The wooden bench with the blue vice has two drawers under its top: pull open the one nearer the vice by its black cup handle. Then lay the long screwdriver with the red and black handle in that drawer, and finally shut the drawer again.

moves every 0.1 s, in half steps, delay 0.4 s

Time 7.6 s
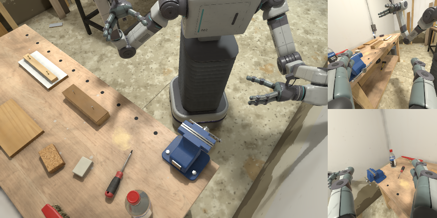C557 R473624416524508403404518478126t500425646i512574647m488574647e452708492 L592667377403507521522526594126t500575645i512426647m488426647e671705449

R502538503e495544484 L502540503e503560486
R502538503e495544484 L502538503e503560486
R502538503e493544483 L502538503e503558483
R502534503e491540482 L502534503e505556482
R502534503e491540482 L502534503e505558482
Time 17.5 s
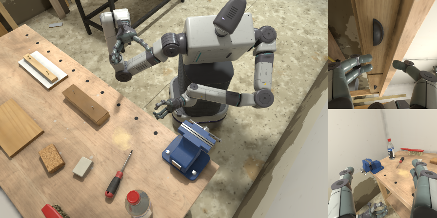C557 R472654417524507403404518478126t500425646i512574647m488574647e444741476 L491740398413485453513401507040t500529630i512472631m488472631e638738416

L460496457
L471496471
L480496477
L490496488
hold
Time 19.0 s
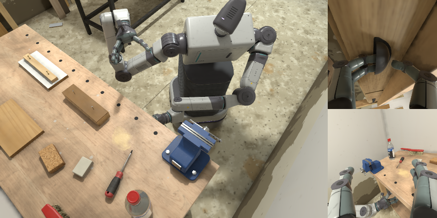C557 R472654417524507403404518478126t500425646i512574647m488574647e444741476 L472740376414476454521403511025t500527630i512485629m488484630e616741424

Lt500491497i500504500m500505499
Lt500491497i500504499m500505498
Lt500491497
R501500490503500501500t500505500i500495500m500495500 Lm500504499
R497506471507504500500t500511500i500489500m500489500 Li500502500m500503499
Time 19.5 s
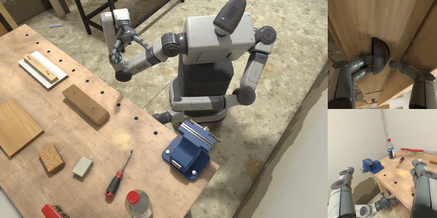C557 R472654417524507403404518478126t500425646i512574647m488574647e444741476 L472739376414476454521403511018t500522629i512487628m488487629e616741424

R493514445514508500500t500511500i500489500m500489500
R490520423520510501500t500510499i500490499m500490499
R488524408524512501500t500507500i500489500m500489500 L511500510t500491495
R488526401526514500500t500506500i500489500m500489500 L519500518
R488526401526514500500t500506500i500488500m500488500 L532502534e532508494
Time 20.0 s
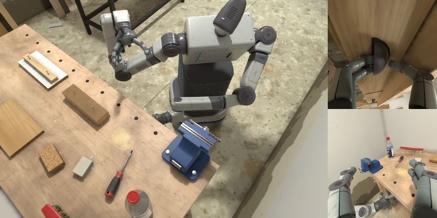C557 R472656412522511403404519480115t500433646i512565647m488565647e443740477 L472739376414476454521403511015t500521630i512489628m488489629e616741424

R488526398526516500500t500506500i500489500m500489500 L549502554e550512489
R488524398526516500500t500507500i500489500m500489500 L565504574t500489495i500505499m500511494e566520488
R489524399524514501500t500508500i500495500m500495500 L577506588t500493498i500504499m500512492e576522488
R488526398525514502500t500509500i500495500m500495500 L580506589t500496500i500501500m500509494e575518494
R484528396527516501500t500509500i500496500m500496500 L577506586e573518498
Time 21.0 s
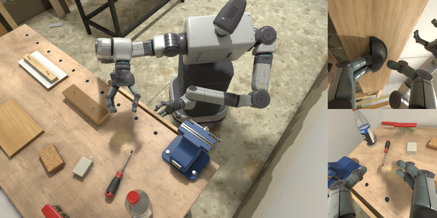C557 R466672358498556417403517514065t500457646i512539647m488539647e431700472 L493739400415475454522403513014t500518628i512490629m488484635e637745421

R486526394526514500500i500502500m500502500 L580506589e561518517
R488524398524514501500 L577506586e559516521
R488522405522512500500 L569506579e553514523
R491516420517510501500 L557506565e544510519
R494512439514508500500 L545506554
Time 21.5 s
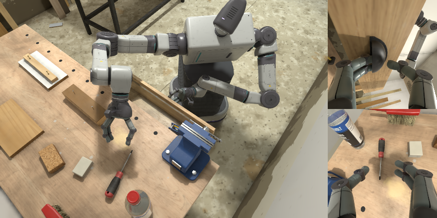C557 R463682330488575435405510530058t500461646i512536647m488536647e439669455 L512739421415475454522403513014t500518628i512490629m488484635e653750424

R499506465 L529506536
R501498487500502500500 L513506520
hold
hold
R504496502500500500500
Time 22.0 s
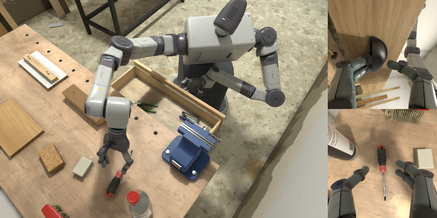C557 R461688308481586452409503540059t500461645i512537647m488537647e459658430 L526739437415474454522403513014t500518628i512490629m488484635e664754430

hold
hold
hold
hold
R502494506
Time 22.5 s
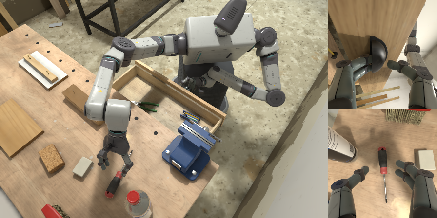C557 R461688307481586452409503541059t500461645i512537647m488537647e461658428 L526739438415474454522403513014t500518628i512490629m488484635e665754431

R503492508
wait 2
R501496502
hold
R500506500t500502500i500498500m500498500
R497522495500498500500t500509499i500493499m500493499
R491540487501496502500t500503500i500498500m500498500
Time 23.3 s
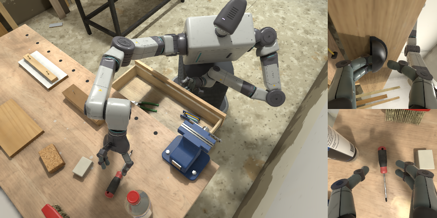C557 R461688308481586452409503541059t500461645i512537647m488537647e461658428 L526739438415474454522403513014t500518628i512490629m488484635e665754431

R490552480501494502500t500499500
R492552481499494503500
R493544486t500498500
R495534489500498500500i500501500m500501500
R496530491
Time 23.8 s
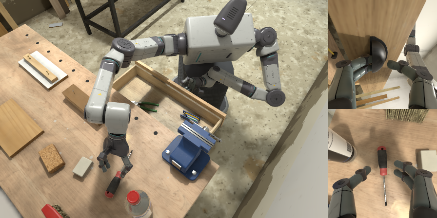C557 R460693306482586452408503540050t500466645i512533646m488533646e461660427 L526739438415474454522403513014t500518628i512490629m488484635e665754431

R498520494
R500508500
hold
hold
Rt500505500i500495500m500495500
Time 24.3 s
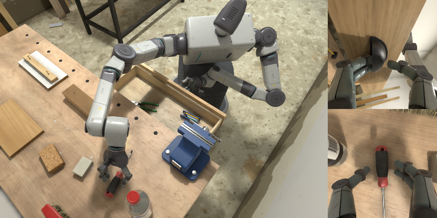C557 R458705301483586452407502537055t500463645i512535647m488535647e461664424 L526739438415474454522403513014t500518628i512490629m488484635e665754431

Rt500511500i500489500m500489500
Rt500512500i500488500m500488500
Rt500512500i500488500m500488500
Rt500503500i500499500m500499500
Rt500509497i500493498m500493498
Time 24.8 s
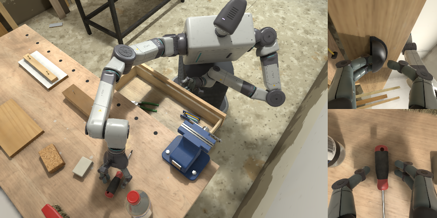C557 R457707301483586452407502537053t500464645i512535647m488535647e461665423 L526739438415474454522403513014t500518628i512490629m488484635e665754431

Rt500521492i500484495m500484495
Rt500531485i500475490m500475490
Rt500531484i500474490m500475490
Ri500474489m500475489
Rm500474489
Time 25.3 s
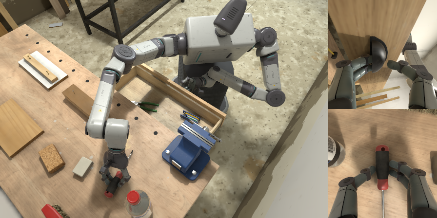C557 R457707301483586452407502537028t500477645i512523646m488522646e461665423 L526739438415474454522403513014t500518628i512490629m488484635e665754431

hold
hold
R503478505e506508491
R507462507
R509448511
R510440512
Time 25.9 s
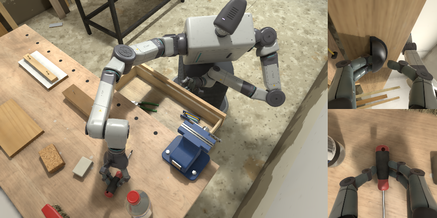C557 R457707301482586452407502537023t500480644i512520646m488520646e461665423 L526739438415474454522403513014t500518628i512490629m488484635e665754431

R509448511
R508460509
R504480507
hold
hold
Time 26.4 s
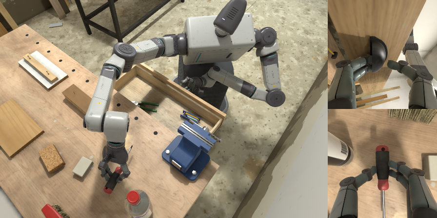C557 R459696302483586452407502537023t500480644i512520646m488520646e462662424 L526739438415474454522403513014t500518628i512490629m488484635e665754431

hold
R518494520500496500500
R533492540500492500500
R548490562500490500500
R561492575500486500500
R568492582500484500500
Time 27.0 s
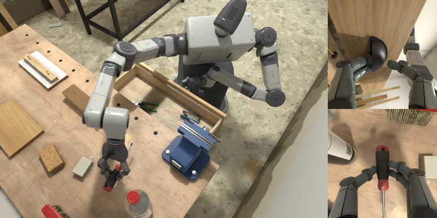C557 R459693303482586452407502537023t500480644i512520646m488520646e463661424 L526739438415474454522403513014t500518628i512490629m488484635e665754431

R572492584502484499500e462514548
R574494588502484499500
R572494589502482499500
R572498589502482499500
R574500588502484499500
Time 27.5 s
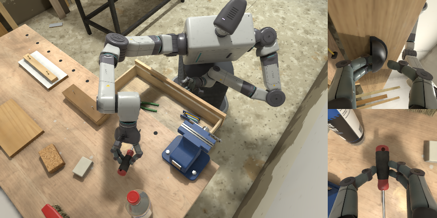C557 R472692319487585449404502527023t500480644i512520646m488520646e452659438 L526739438415474454522403513014t500518628i512490629m488484635e665754431

R575502589503484501500
R573502586503486501500
R573504586502486499500
R572506589502486499500e488520515
R571512587502486499500
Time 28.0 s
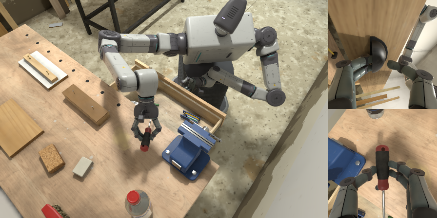C557 R490692343495585448401502512023t500480644i512520646m488520646e443664451 L526739438415474454522403513014t500518628i512490629m488484635e665754431

R569522584502486499500
R561542572502488499500
R551564560503490501500
R532586539503494501500
R519600521502496499500
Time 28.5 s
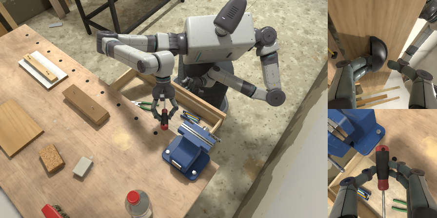C557 R508694367502585448400502499023t500480644i512520646m488520646e439669457 L526739438415474454522403513014t500518628i512490629m488484635e665754431

R507606510
R501604504
R499600503e496532493
R502586503
R502568503
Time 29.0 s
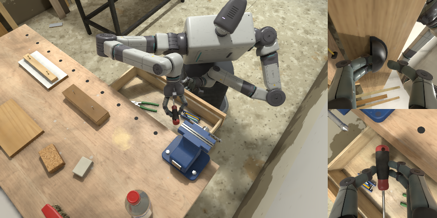C557 R519714380506586449400502491023t500480644i512520646m488520646e436676459 L526739438415474454522403513014t500518628i512490629m488484635e665754431

R501548502
R499536503
R501530504t500523490i500480493m500480493
R501516502t500508497i500493498m500493498
Rt500499500i500501500m500501500
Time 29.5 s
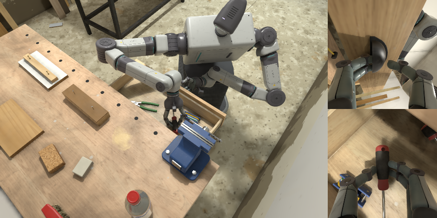C557 R519739380506586449400502491023t500480644i512520646m488520646e435683459 L526739438415474454522403513014t500518628i512490629m488484635e665754431

R501496502t500499500i500501500
Rt500499500i500502500m500502500
Rt500499500i500502500m500502500
Rt500495500i500505500m500506500
Rt500489500i500510500m500509500
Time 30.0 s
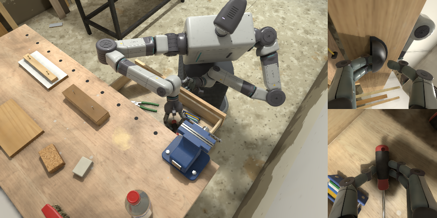C557 R519746380506586449400502491025t500479644i512521646m488521646e435684458 L526739438415474454522403513014t500518628i512490629m488484635e665754431

Ri500508500m500508500
Rt500494501
Ri500502500m500503500
hold
Rt500499500
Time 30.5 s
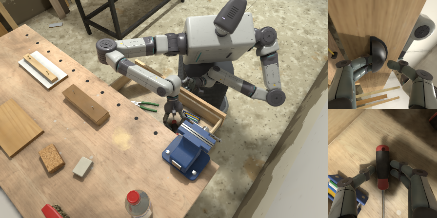C557 R519746380506586449400502491038t500473645i512527646m488527646e435684458 L526739438415474454522403513014t500518628i512490629m488484635e665754431

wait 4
R500498500
hold
hold
hold
R502478503
R502456506
R501434509
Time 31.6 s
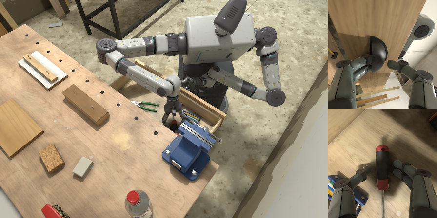C557 R519746380506586449400502491050t500466646i512532646m488533646e435684458 L526739438415474454522403513014t500518628i512490629m488484635e665754431

R500420512 L503504508
R500408514
R500402519 L502504506
R501402523 L488504493
R501402531 L472506475
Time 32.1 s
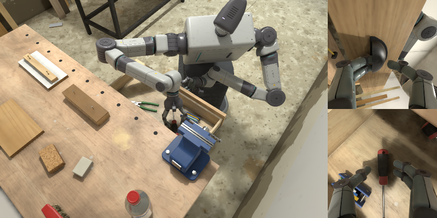C557 R519736381506586449400502491050t500466646i512532646m488533646e434684459 L526739438415474454522403513014t500518628i512490629m488484635e665754431

R499408539 L452506452e466486477
R497412543 L437506436e455482472
R497424540500500500500 L429504427i500500501m500506495e450482475
R499430539 L425504422e447480477
R499444532 L424504423e444480480
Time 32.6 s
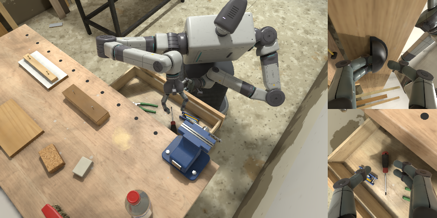C557 R518711387506586449400502491050t500466646i512532646m488533646e434680462 L523739435415474454522403513014t500519628i512490628m488485634e664753430

R500460522 L425504425e442480481
R500478512 L425504425e440482484
L426504424e440482489
L424504423e436480494
L426504424e434480498
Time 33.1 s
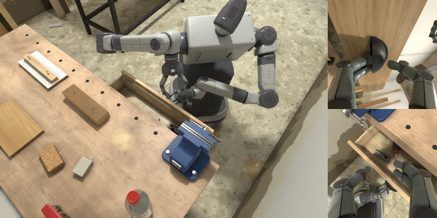C557 R517694397506585448400502491050t500466646i512532646m488533646e434677465 L506739415415474454522403513014t500519627i512490628m488485634e651749424

L427504426e432482502
L432504432e433484503
L443506442e439484506
L454506456
L466504467
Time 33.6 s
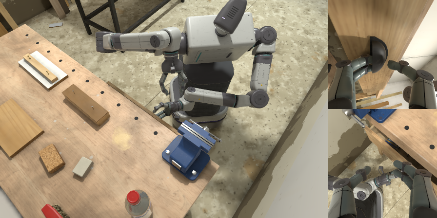C557 R517692398506586449400502491050t500466646i512532646m488533646e435676465 L488739393415474454522403513014t500519628i512490628m488485634e635745421

L474504474
L476506478
L478506481
L489504490
hold
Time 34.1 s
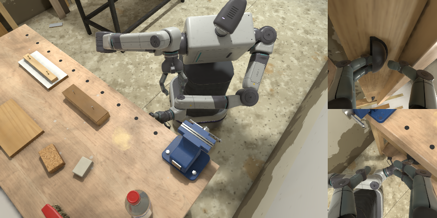C557 R517692398506586449400502491050t500466646i512532646m488533646e435676465 L476739380415474454522403513015t500519628i512490629m488484634e620742423

Lt500490495i500498504m500502499
hold
Lt500492495i500498504m500502499
L502498499t500498499i500500502m500501500
Lt500501500i500500501m500499500
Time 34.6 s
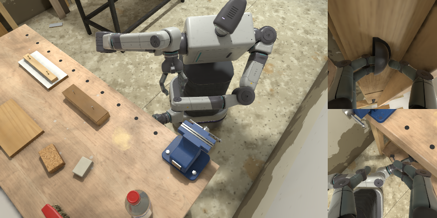C557 R517692398506586449400502491050t500466646i512532646m488533646e435676465 L472740376415476454521403511013t500521631i512492625m488490630e615741424

Lt500502500i500499500m500497500
Lt500502499i500497500
Lt500502499i500496501m500496500
Lt500505499i500491503m500492501
Lt500509499i500481505m500486501
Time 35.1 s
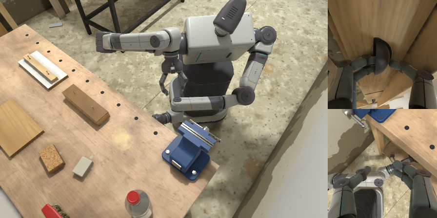C557 R517692397506586449400502491050t500466646i512532646m488533646e435676465 L472740376414476454521403511014t500522632i512493625m488490630e615741424

Li500476506m500487501
Lt500502500i500476506
Lt500498500i500479505
L502498499t500498499i500481505m500498500
L504498502t500498499i500482506
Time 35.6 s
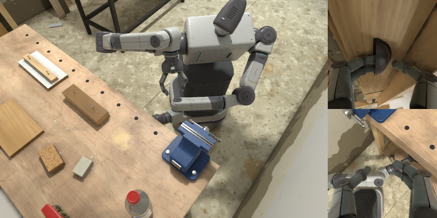C557 R517692397506586449400502491050t500466646i512532646m488533646e435676465 L472740376414476454521403511031t500530631i512484626m488479630e615741424

L514496515
L527496527i500488506e529506490
L544494545500500500500i500497503e547504484
L555492559501500497500i500510499e558500479
L560492563503500493500i500513497e560492478
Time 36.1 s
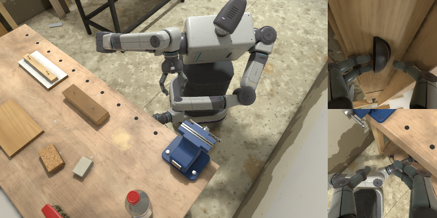C557 R517692397506586449400502491050t500466646i512532646m488533646e435676465 L473740377414477454521403511043t500529630i512466630m488472631e616741424

L555496559503502491500i500511497e554486477
L543496548505502492500i500506498e540486481
L530498535503500493500
L516496518
hold
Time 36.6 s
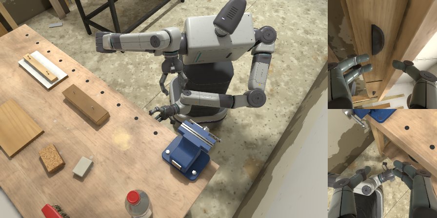C557 R517692398506586449400502491050t500466646i512532646m488533646e435676465 L485740390414480453517402509041t500529630i512468632m488472631e629741419

hold
hold
hold
hold
hold
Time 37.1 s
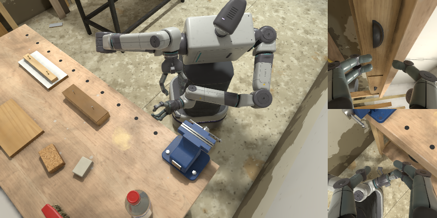C557 R517692397506586449400502491050t500466646i512532646m488533646e435676465 L490740396413485453513401508040t500529630i512472631m488472631e636738417

hold
hold
hold
hold
hold
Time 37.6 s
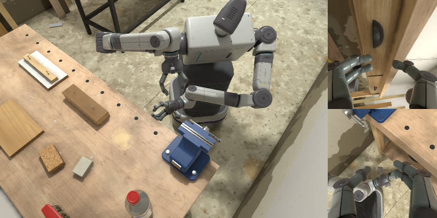C557 R517692397506586449400502491050t500466646i512532646m488533646e435676465 L490740396413485453513401508039t500529630i512472631m488472631e636738417

hold
hold
hold
hold
hold
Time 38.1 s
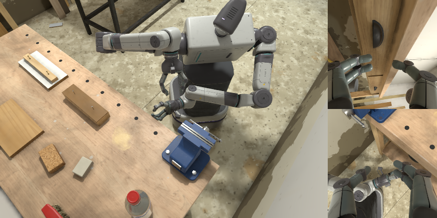C557 R517692397506586449400502491050t500466646i512532646m488533646e435676465 L490740396413485453513401508039t500529630i512472631m488472631e636738417

done
